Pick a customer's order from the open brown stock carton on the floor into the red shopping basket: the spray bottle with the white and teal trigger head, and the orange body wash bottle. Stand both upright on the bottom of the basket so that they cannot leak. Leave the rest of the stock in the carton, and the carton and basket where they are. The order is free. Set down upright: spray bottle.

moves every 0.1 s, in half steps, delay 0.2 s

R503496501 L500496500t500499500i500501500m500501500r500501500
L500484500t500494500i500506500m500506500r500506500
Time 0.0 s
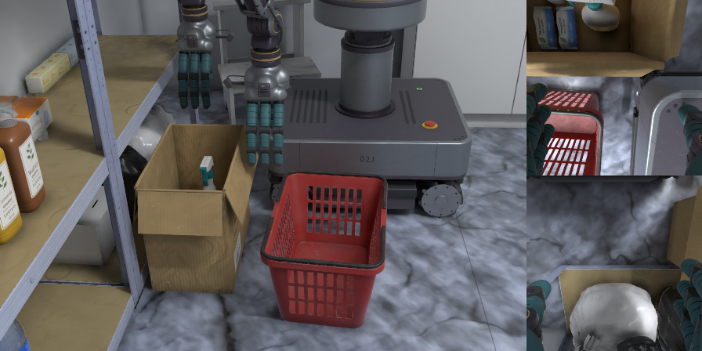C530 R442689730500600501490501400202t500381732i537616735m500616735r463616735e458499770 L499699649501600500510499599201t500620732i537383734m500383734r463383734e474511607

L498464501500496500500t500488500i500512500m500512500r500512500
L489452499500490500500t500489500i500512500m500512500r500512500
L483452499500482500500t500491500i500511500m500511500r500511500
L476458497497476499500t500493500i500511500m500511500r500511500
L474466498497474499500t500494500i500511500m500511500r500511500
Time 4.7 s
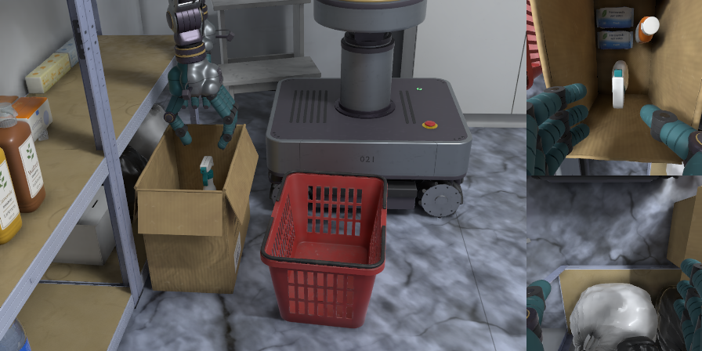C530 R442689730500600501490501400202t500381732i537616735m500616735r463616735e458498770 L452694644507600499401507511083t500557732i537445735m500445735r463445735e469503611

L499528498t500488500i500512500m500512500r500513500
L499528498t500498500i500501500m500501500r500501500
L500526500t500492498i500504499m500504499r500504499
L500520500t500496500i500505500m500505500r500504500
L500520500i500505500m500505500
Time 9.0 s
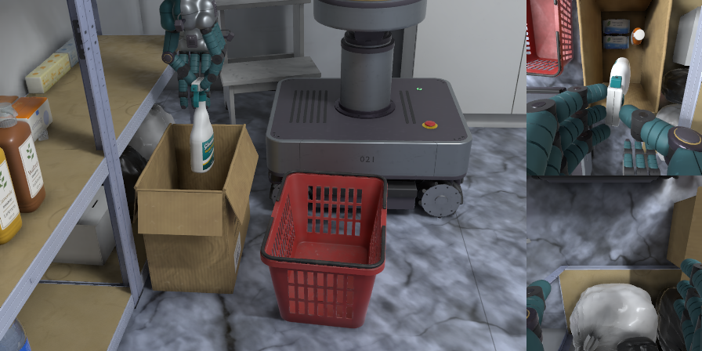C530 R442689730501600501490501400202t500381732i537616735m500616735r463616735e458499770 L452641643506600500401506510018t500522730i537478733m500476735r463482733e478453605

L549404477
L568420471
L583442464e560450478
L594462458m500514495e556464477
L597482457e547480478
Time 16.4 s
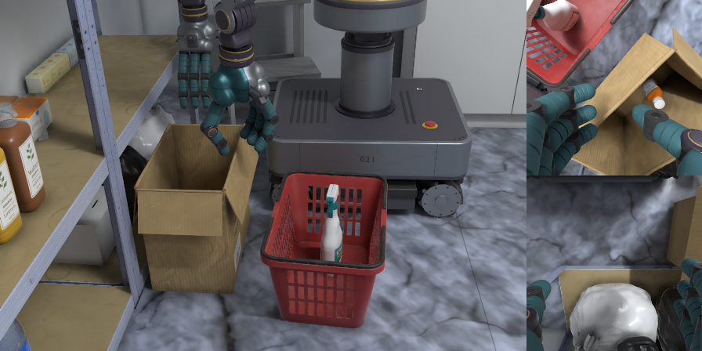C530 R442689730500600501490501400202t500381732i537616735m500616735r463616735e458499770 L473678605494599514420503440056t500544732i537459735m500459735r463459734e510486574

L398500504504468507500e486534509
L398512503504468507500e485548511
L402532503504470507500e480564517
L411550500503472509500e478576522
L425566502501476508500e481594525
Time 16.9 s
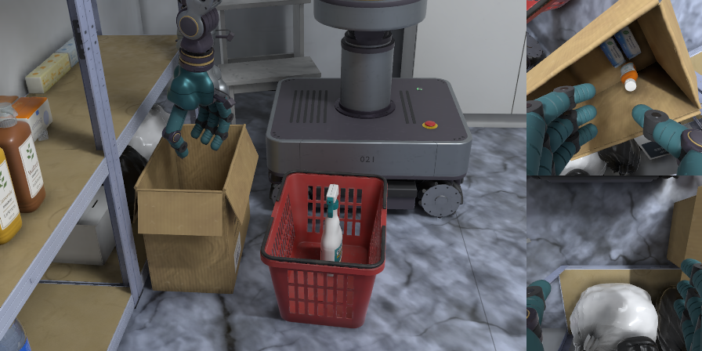C530 R442689730500600501490501400202t500381732i537616735m500616735r463616735e458499770 L447680607486598516440504420056t500544732i537459735m500459735r463459734e506493576

L445584499500482506500e484604533
L461594496498486507500e491610537
L478598497e502610537
L493596498496496506500e505604540
L497572497e503576535
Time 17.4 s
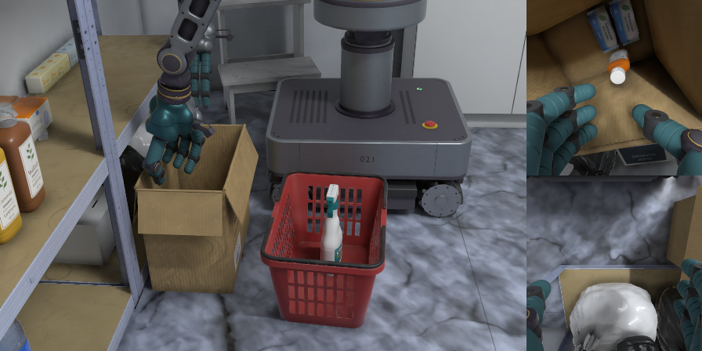C530 R442689730500600501491501400202t500381732i537616735m500616735r463616735e458498770 L430701608481597516455506411056t500544732i537459735m500459735r463459734e505519582

L503546495e500550525
L503522497e497524516
L503506497497500503500e497508509
hold
hold
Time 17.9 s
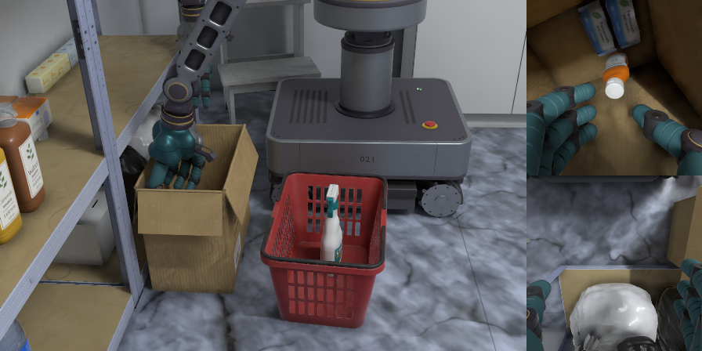C530 R442689730500600501490501400202t500381732i537616735m500616735r463616735e458498770 L429716608479597515456504411056t500544732i537459735m500459735r463459734e508538589

L501518502497502499500
L501540502497506497500
L501548504
L502542499497502499500
L502538499
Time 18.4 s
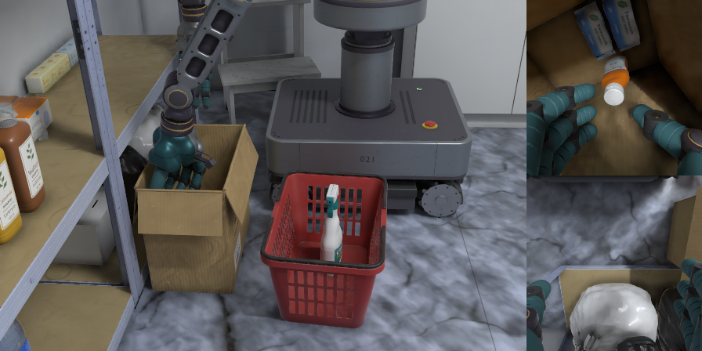C530 R442689730500600501490501400202t500381732i537616735m500616735r463616735e458499770 L429723608481597515453504412056t500544732i537459735m500459735r463459734e508543592

L501538502
L503536501
L501530502
L500516500
hold
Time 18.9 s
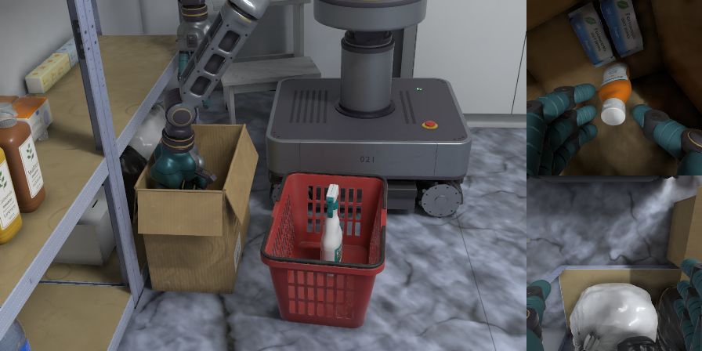C530 R442689730500600501490501400202t500381732i537616735m500616735r463616735e458498770 L429734608482597515452504412056t500544732i537459735m500459735r463459734e510557602

hold
Lt500498500i500503500m500503500r500502500
Lt500492500i500509500m500509500r500508500
Lt500489500i500512500m500512500r500512500
Lt500489500i500512500m500512500r500512500
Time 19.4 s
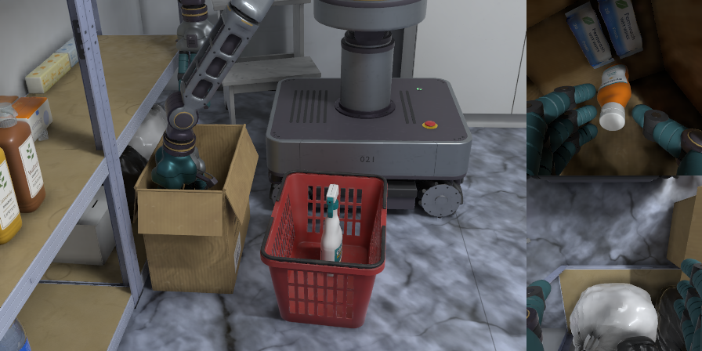C530 R442689730500600501490501400202t500381732i537616735m500616735r463616735e458499770 L429736608481597514453503412051t500541732i537462735m500462735r463461734e510559604

Lt500490500i500505500m500501500r500510500
Lt500501500i500505500r500505500
Lt500499500i500501500m500504499r500499500
Lt500496498i500503499m500509498r500500499
Lt500489496i500504498m500510497r500503498
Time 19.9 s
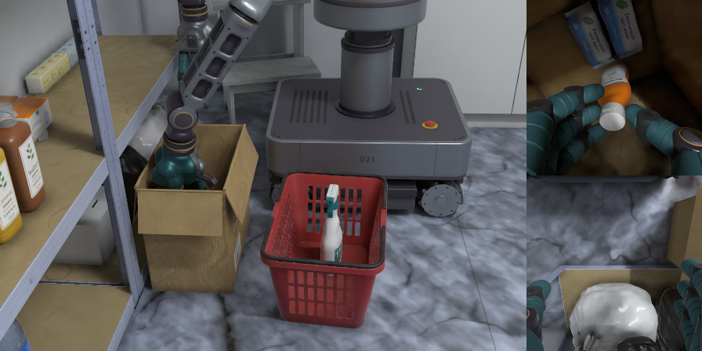C530 R442689730500600501490501400202t500381732i537616735m500616735r463616735e458499770 L429736608481597514453503412037t500533732i537474735m500468735r463474734e510559604

Lt500488496i500505498r500504498
Lm500509498r500504499
Lr500502500
Lm500512497
Li500501500r500501500
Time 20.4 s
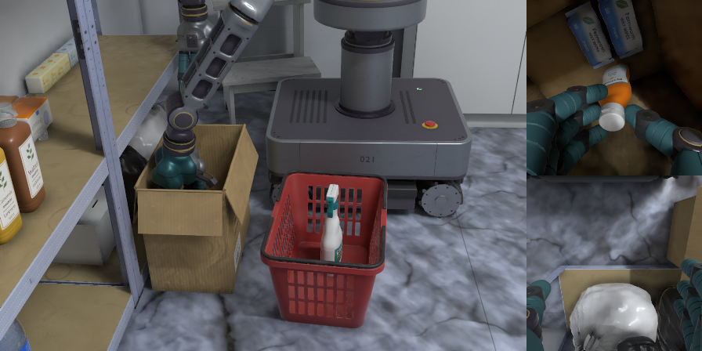C530 R442689730500600501490501400202t500381732i537616735m500616735r463616735e458498770 L429736608481597514453503412033t500529731i537478733m500468736r463478733e510560604

Lm500513496
L500492500
L500474500
L500452500
L500426500
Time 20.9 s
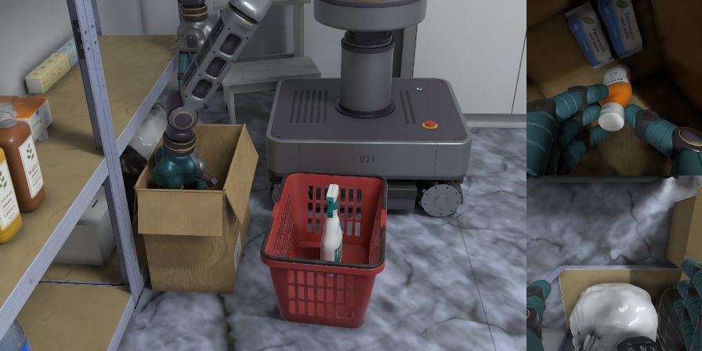C530 R442689730500600501490501400202t500381732i537616735m500616735r463616735e458499770 L429734608481597514453503412033t500529731i537479733m500468736r463478733e509558603

L501404502
L500390500
L500384500
L501382502
L501382502
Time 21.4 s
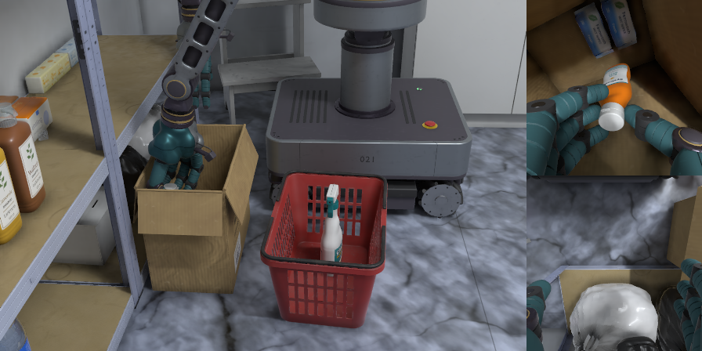C530 R442689730500600501490501400202t500381732i537616735m500616735r463616735e458499770 L429710608479597513453501412033t500529731i537479733m500468736r463478733e503529588

L501384502
L503384501
L507384502501504497500
L514386497501506497500
L527390491503508497500
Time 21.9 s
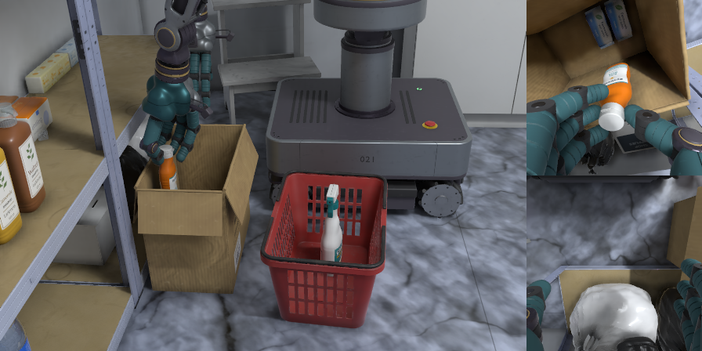C530 R442689730501600501490501400202t500381732i537616735m500616735r463616735e458499770 L430679607479597513452502412033t500529731i537479733m500468736r463478733e499497581

L537394485503510497500
L552404480503514497500
L565414474501516497500
L580430467504518499500
L587442463504522499500
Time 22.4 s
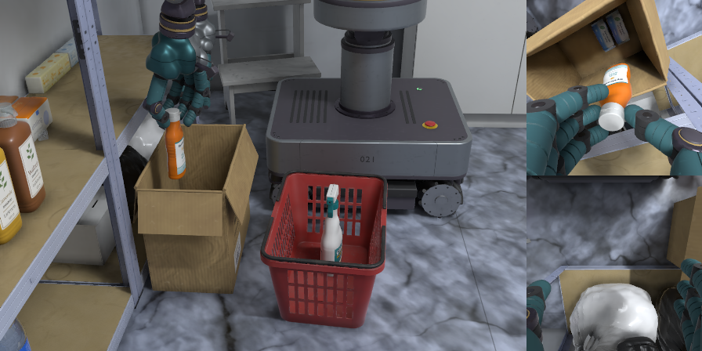C530 R442689730500600501490501400202t500381732i537616735m500616735r463616735e458499770 L439655603482597514445502416033t500529731i537479733m500468736r463478733e509477575

L595460458504524499500t500492498i500501500m500514496
L598472459504524499500
L602484458504524499500
L601490456504524499500
L601496456502524499500
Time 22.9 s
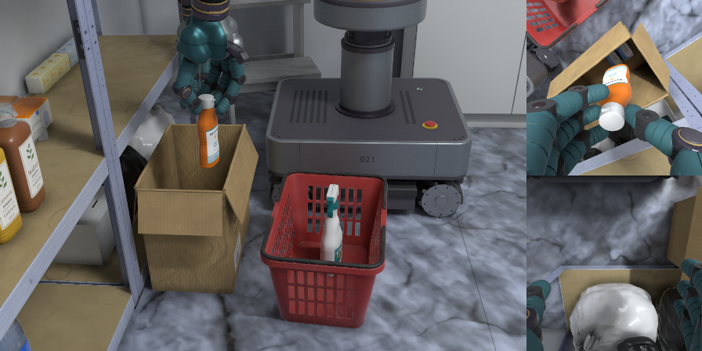C530 R442689730500600501490501400202t500381732i537616735m500616735r463616735e458499770 L467644591487597519427503431033t500529731i537480733m500468736r463479733e539466564

L601498456502524499500e594522485
L601498456501524497500e594520490
L601498456502522499500e585514495
L600500458502522499500e582514498
L599506456500524500500
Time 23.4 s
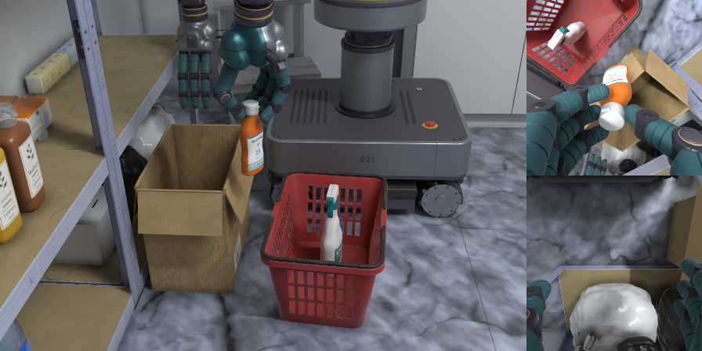C530 R442689730500600501490501400202t500381732i537616735m500616735r463616735e458499770 L491644580492597522414504448033t500529731i537480733m500468736r463479733e561468561

L597520457499524498500
L594534458499522498500
L585548463500520500500
L577562466499516498500
L563576473499514498500
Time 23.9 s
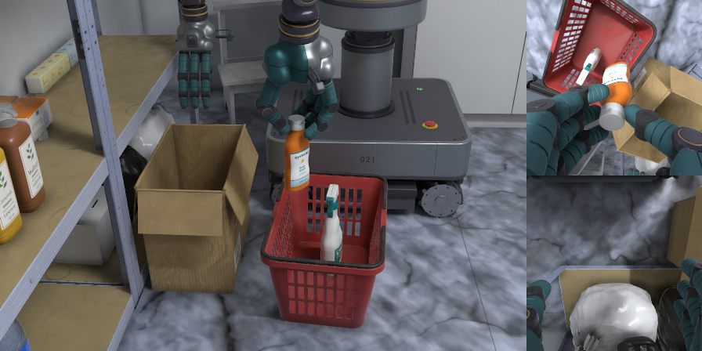C530 R442689730500600501490501400202t500381732i537616735m500616735r463616735e458499770 L518650568497597524405505469033t500529731i537480733m500468736r463479733e581473561

L550588479497512499500
L535598486497508499500
L524602490496504499500e494596506
L511602494496502499500
L505604496
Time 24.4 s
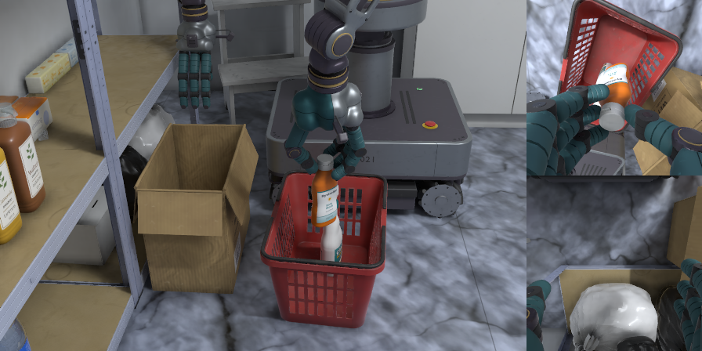C530 R442689730500600501490501400202t500381732i537616735m500616735r463616735e458499770 L532675561500596527402506480033t500529731i537480733m500468736r463479733e588494561

L497604499t500491497m500515496r500501500
L498606501
L496606499
L497604499
L497598499
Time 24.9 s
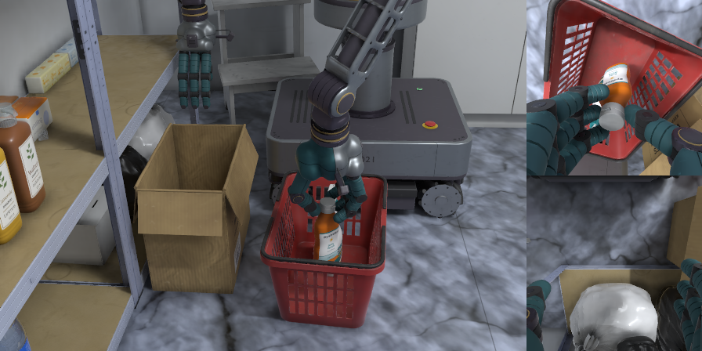C530 R442689730500600501490501400202t500381732i537616735m500616735r463616735e458499770 L534705561501596527402506481033t500529731i537480733m500468736r463479733e584523566

L497590499
L497570499
L497548499
L497530497
L495520497
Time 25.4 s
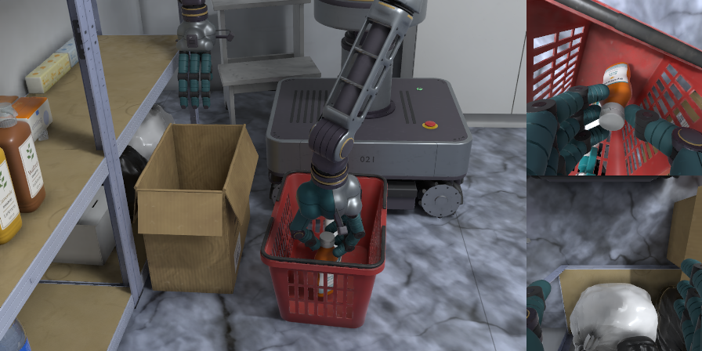C530 R442689730500600501490501400202t500381732i537616735m500616735r463616735e458499770 L534730561501596527402506481033t500529731i537480733m500468736r463479733e575551579

L497516499
L499514498
L499508498
L498500501
hold
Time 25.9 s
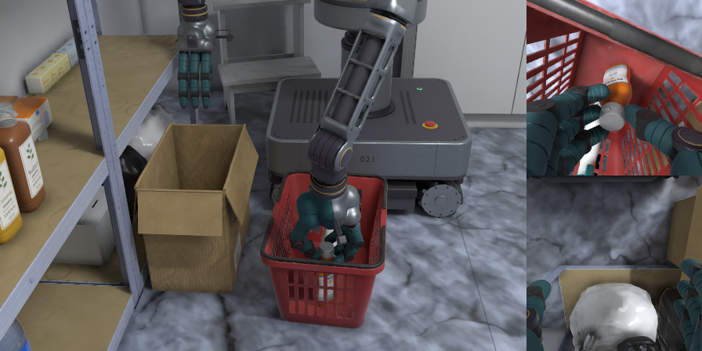C530 R442689730500600501490501400202t500381732i537616735m500616735r463616735e458499770 L534736561501597525402506481033t500529731i537480733m500468736r463479733e572556582

hold
Lt500495499m500508498
Lt500501500m500501500
Li500499500m500499500r500499500
Lt500501500i500498500m500498500r500498500
Lt500502500i500497500m500498500r500497500
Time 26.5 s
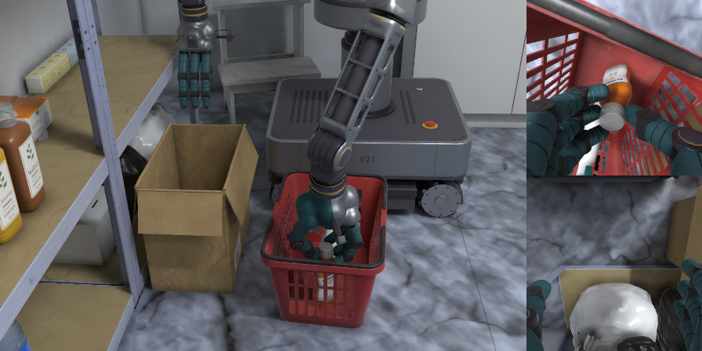C530 R442689730500600501490501400202t500381732i537616735m500616735r463616735e458499770 L533736561501597525402506481035t500531732i537480733m500467736r463479733e572556582

L501498502t500503500i500496500m500497500r500496500
Lt500509500i500488501m500494499r500488501
Lt500510500i500487502m500497499r500488502
Lm500499499
Lt500502500i500495501m500501499r500495501
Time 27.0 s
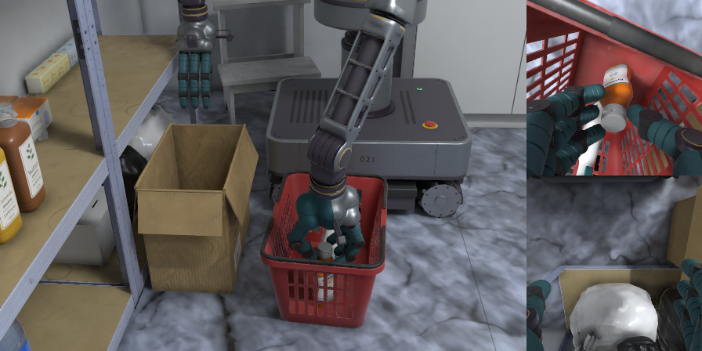C530 R442689730500600501490501400202t500381732i537616735m500616735r463616735e458499770 L534736561501597525402506481048t500539732i537469734m500462735r463468734e572556582

L500484500t500503500i500493500m500497499r500493500
L500462500t500504500i500492500m500494500r500492500
L502438499t500504500
L502420499m500497500
L502408499
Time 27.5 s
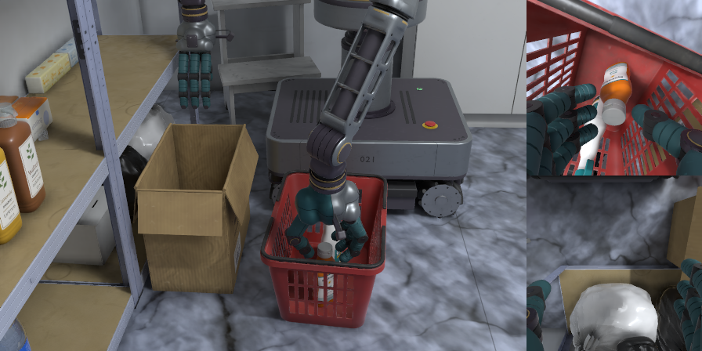C530 R442689730500600501490501400202t500381732i537616735m500616735r463616735e458499770 L533731561501597524402506480057t500544732i537459734m500459735r463459734e574552580

L501402502
L503400501
L500400500
L500404500
L502410499
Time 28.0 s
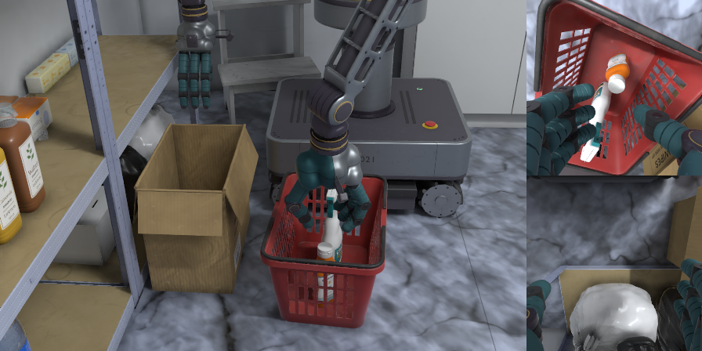C530 R442689730500600501490501400202t500381732i537616735m500616735r463616735e458499770 L533704561501597522402505480060t500546732i537457734m500457735r463457734e583522566

L500422500
L500438500
L501460502
L501480502
hold
